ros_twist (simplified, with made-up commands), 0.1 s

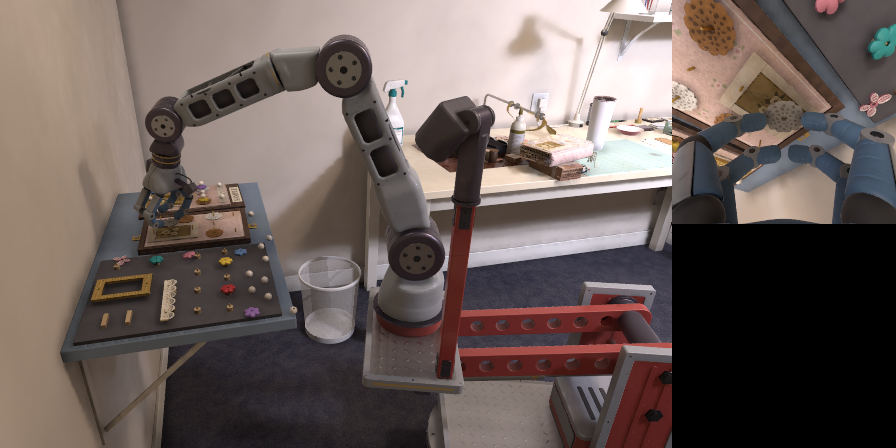R 897 14 874, 23 -9 -97, 42 91 1, 33, tips 19 -24 132, 18 25 132, -18 11 127, -18 -11 127. Base. Camera 387 1019 1382, 9 -89 -44, -99 -11 0

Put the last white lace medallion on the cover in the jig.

twist: {linear: {x: 0.119, y: -0.147, z: -0.010}, angular: {x: 0.00, y: 0.00, z: 0.00}}
gripper: {position: 0.019}
thumb: {thumb_x: 0.000, thumb_y: 0.000, thumb_z: 0.000}
index: {index_x: 0.000, index_y: 0.000, index_z: 0.000}
middle: {middle_x: 0.000, middle_y: 0.000, middle_z: 0.000}
ring: {ring_x: 0.000, ring_y: 0.000, ring_z: 0.000}
cmd_vel: {linear: {x: 0.000, y: 0.000}, angular: {z: 0.00}}
